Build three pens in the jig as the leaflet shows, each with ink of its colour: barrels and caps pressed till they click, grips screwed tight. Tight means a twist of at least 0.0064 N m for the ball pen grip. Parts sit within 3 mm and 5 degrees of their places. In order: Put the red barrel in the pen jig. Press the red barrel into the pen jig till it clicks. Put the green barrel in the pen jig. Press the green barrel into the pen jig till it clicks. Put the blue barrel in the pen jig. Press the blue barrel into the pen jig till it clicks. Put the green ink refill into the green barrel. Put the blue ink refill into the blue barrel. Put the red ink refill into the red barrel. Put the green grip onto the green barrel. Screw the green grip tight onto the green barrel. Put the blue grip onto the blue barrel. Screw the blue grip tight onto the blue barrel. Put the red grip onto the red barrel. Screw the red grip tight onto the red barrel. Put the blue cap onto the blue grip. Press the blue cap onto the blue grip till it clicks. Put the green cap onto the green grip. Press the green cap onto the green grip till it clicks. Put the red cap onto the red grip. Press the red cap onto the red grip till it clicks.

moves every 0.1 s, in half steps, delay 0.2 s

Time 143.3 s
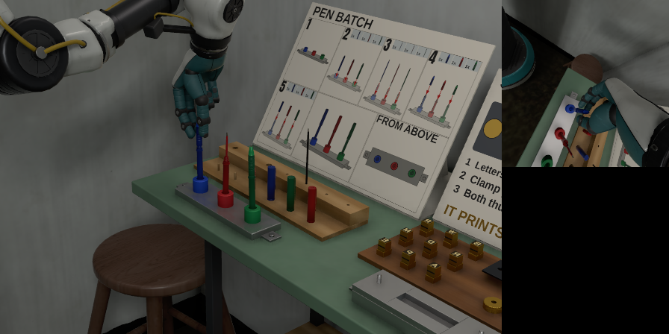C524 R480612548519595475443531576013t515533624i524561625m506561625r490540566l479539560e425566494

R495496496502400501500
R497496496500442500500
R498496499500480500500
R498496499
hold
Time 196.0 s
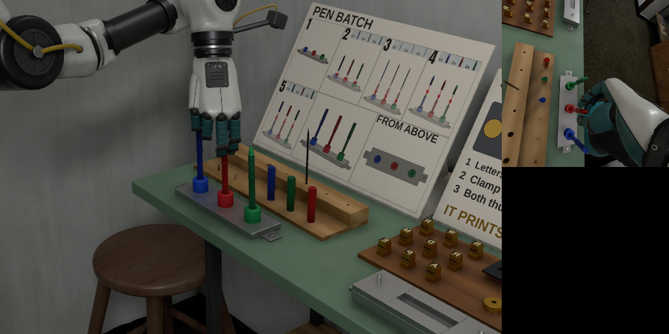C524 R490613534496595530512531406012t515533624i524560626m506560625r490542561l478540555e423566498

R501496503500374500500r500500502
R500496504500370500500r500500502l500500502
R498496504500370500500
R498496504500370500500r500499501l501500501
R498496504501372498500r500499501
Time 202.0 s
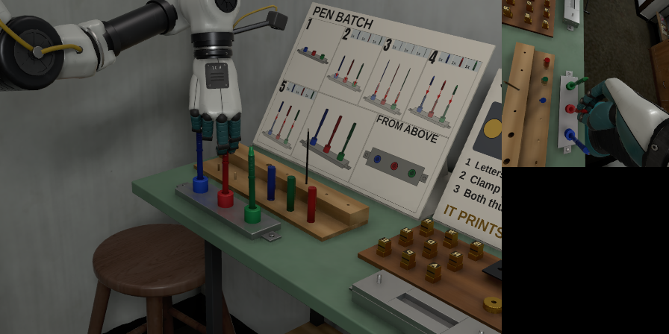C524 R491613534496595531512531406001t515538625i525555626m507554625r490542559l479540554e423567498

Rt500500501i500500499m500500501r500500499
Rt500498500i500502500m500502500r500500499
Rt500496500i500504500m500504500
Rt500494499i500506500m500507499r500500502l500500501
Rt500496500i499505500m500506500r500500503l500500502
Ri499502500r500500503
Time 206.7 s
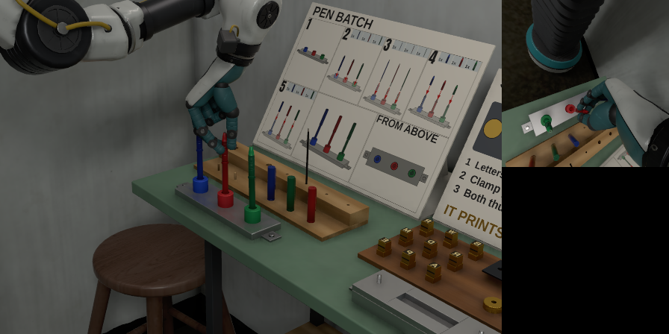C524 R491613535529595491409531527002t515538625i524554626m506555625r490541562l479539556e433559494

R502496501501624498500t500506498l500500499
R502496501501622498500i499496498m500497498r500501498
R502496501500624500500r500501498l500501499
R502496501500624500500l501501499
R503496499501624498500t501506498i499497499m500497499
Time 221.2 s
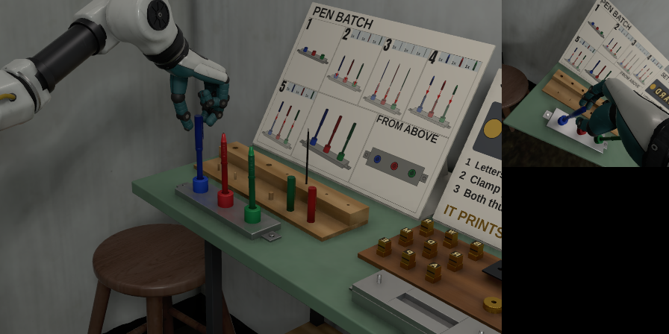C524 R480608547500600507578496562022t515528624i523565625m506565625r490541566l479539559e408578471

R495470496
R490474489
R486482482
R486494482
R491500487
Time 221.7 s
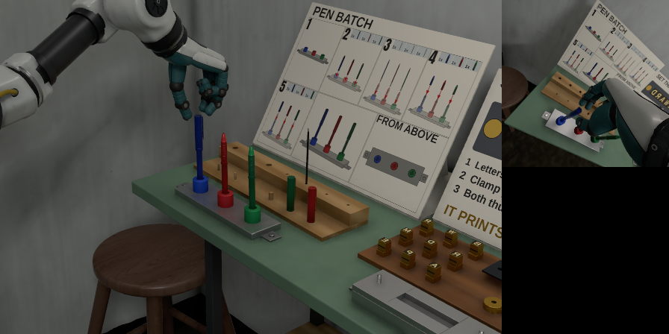C524 R479602546500600507578495562022t515528624i523565625m506565625r490541566l479539559e409578469

R494508495
R496510498
R498516499
R496514498
R496516498
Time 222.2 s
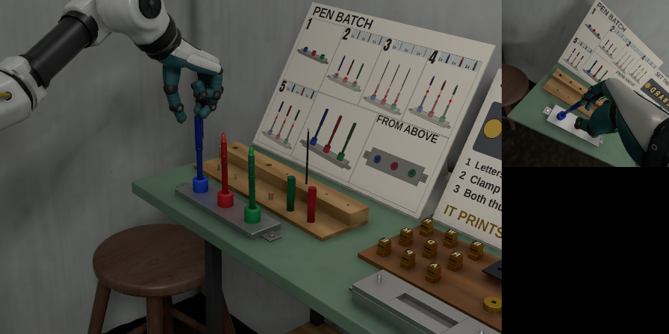C524 R477603543500600507578496562022t515528624i523565625m506565625r490541566l479539559e408578465

Ri501502501
hold
Ri501503501
Ri501504501
hold
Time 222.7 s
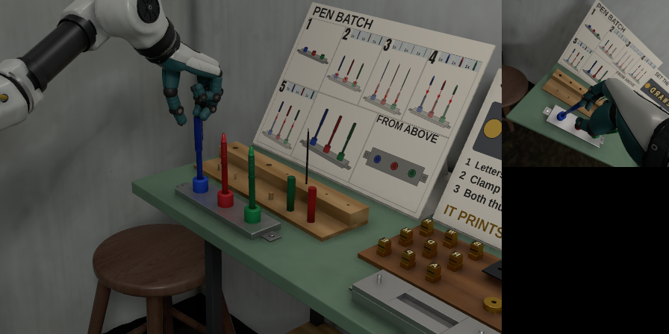C524 R477604543501600508578494562021t515528624i523563625m506565625r490541566l479539559e408578465

Ri501505501
hold
R498508504i501504502
R499504506
R499500506
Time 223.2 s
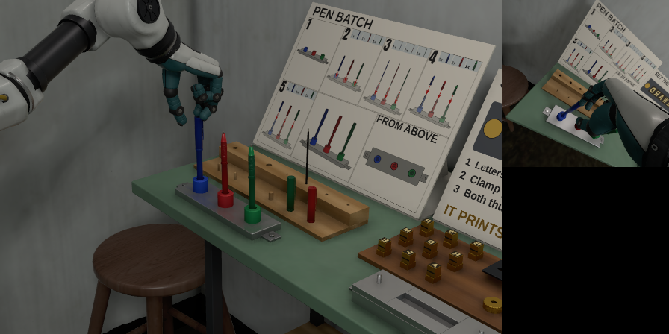C524 R477604543501600508578494562022t515528624i524565625m506565625r490541566l479539559e408578465

R498496504i500503501
R499494506
R503492512i500502500
R509496519i500499499
R509504524i500497499
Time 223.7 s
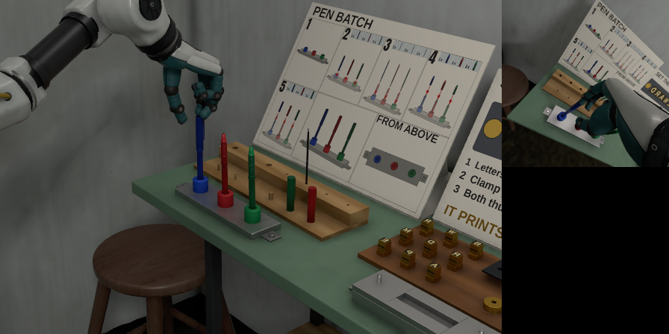C524 R478603544500600507578495562023t515528624i524568627m506565625r490541566l479539559e408578466

R506518520
R501526512
R501520503
hold
hold
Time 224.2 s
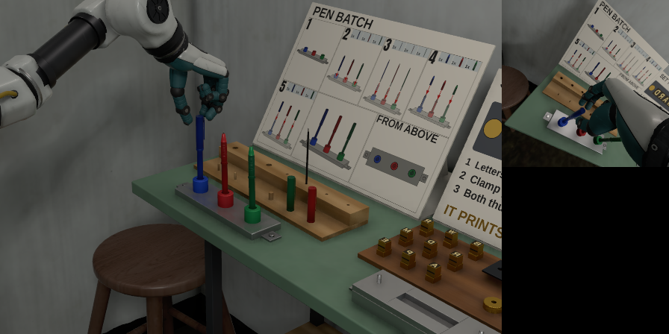C524 R479606548500600507578496562022t515528624i524566626m506565625r490541566l479539559e408579472

hold
hold
Rt500505500i500494500m500496500
hold
Rt500505500i500494500m500496500
R497498501t500505500i499494500m500496500
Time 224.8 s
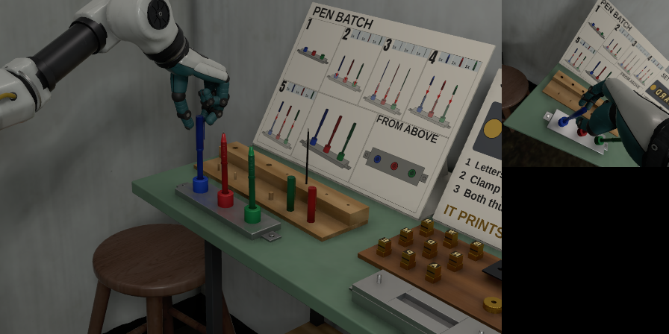C524 R480608548500600507578496562018t515530624i524563626m506563625r490541566l479539559e408579472

Rt500504500i500494500m500496500
Rt500505500i500493499m500496500
Rt500503500i500499499m500495500
Rt500500499m500495500
Rt500502499i499499499m500499500
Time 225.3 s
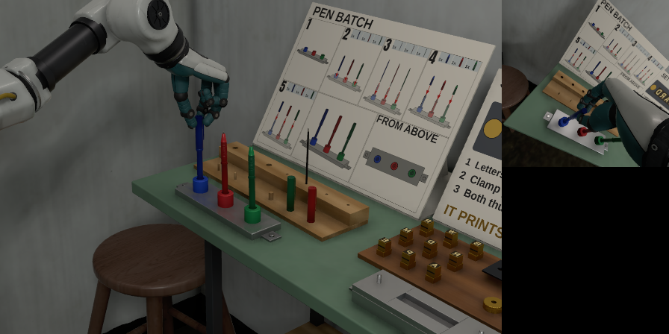C524 R480608548500600507578496562006t515536625i525555626m506558625r490541566l479539559e408579472

Rt500507498i499495499m500499499r500500499l500500499
R497496501r500500497l500500498
R497492501l501500497
Rr500500497
Rr500500497l500501498
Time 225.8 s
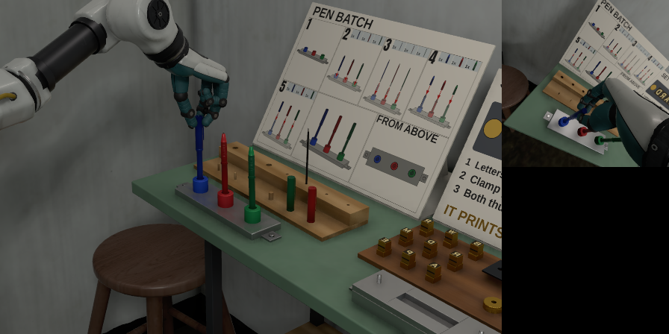C524 R479608548500600507578496562005t515536625i524555626m507557625r490541564l479539558e407579472

Rt500505499m499498499
hold
hold
R498496499
R498500499
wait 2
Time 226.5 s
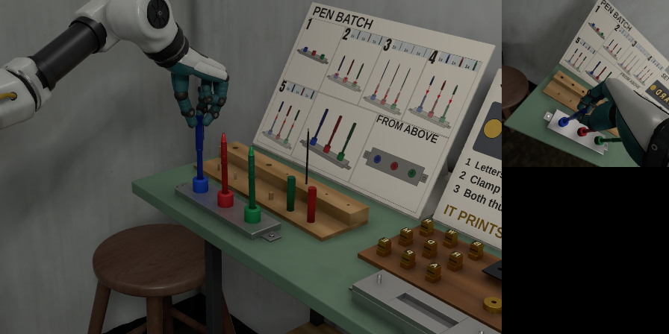C524 R480607548500600507578496562004t515536625i524555626m506557625r490541561l479540556e408579472

R497498501
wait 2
Rt501503499i500499499m500499499
Rt501500500i500501500m500500501
Rt500498500i500502500m500502500
Rt500496500i500504500m500504500
Rt500490499i500511500m500511499r500500501l500500501
Ri499512500m500513500r500500502l500500502
Rt500494500i499508500m500507500r500499503
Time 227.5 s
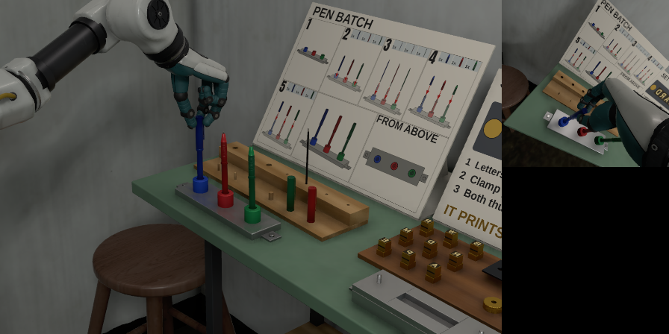C524 R480608548500600507578496562008t515535625i524557626m506558625r490541561l479540556e407579472

Ri499502500m501501500r500499503l500500502
Rr500500502
Ri500499500r500500502l500500501
R497482501t500501500m500499500l501500501
R497456501
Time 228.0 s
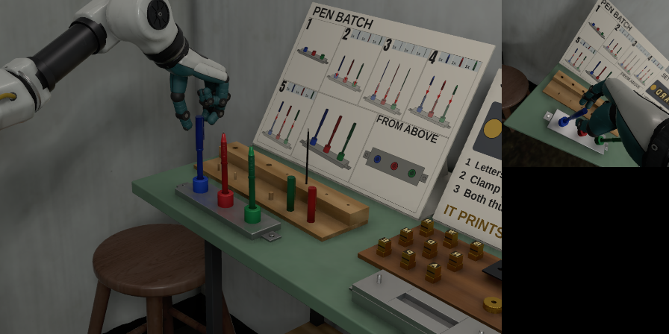C524 R480608548500600507578496562026t515526625i523567626m507568625r490540565l478540558e407579472

R509430495
R527414489l500499501
R553444476498502499500
R575506467496502498500
R590562458496502498500
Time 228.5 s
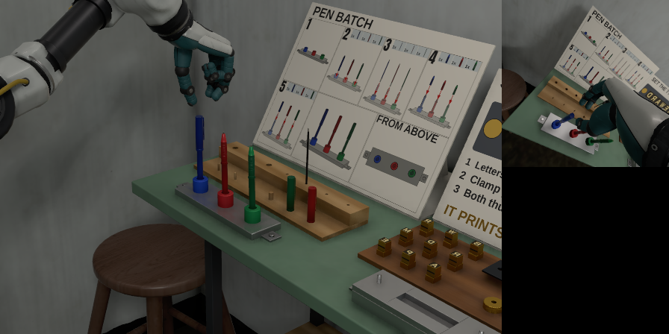C524 R483595546500600507578495562025t515527625i524567626m506567625r490540566l479539559e413576471

R595584456497502496500
R595586456498502495500
R593586457498502495500
R581576463498502495500
R563560470
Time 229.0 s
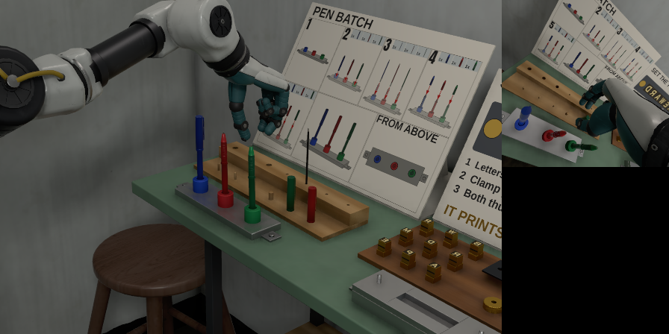C524 R505610537502600504579496561025t515527625i524567626m506567625r490540566l479539560e424570467

R537536482
R515514492499500497500
R501502498
hold
hold
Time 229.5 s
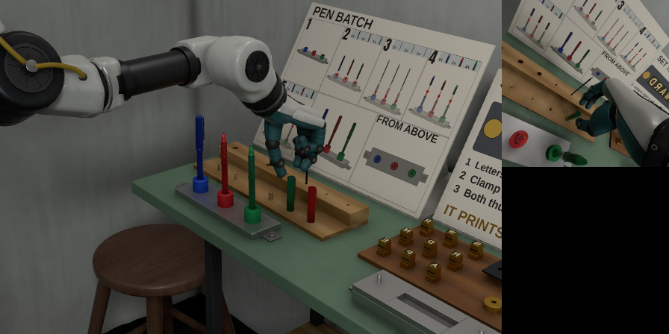C524 R517621531503600503580495560025t515527625i524567626m506567625r490540566l479539560e429567472

R497508501
R497520501
R497526501
R498524499
R498514499
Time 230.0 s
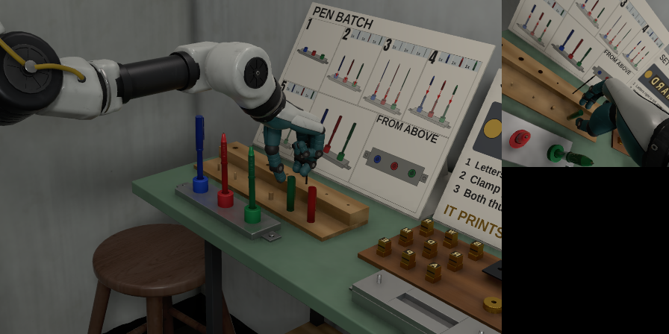C524 R517624531504600503580495560025t515527625i524567626m506567625r490540566l479539560e428567473

hold
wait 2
Rt500506500i500495500m500496500
hold
Rt500506500i500494500m500496500
Rt500506500i500494500m500495501
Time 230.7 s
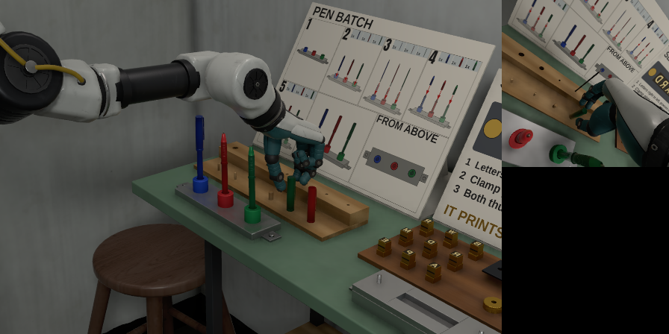C524 R517627531504600503580495560023t515528625i524566626m506566625r490540566l479539560e428568474

Rt500505500i500494500m500496501
Rt500506500i500494500m500495500
Rt500506499i500494499m500494499
Rt500501499i500499499m500494499
Rt501505498i499497499m500498499
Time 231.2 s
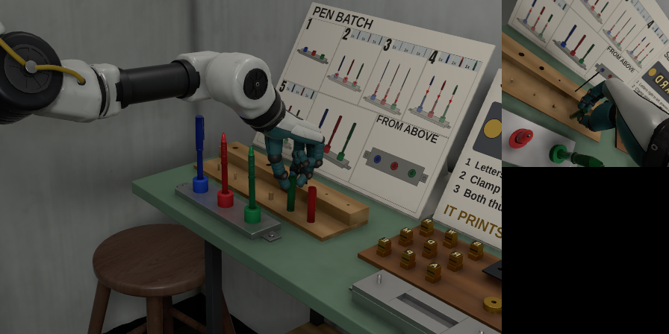C524 R517627531504600503580495560007t515536625i524557626m506559626r490540566l479539560e428568474

Rt501510497i499496499m500498498r500501498l500501498
Rt501515495i499494498m499497497r500500497l501500497
Rt501513496m499495498l501500497
R497482501i498493498r500500497l501501497
R496456498i498495498m500494498r500500497l501500497
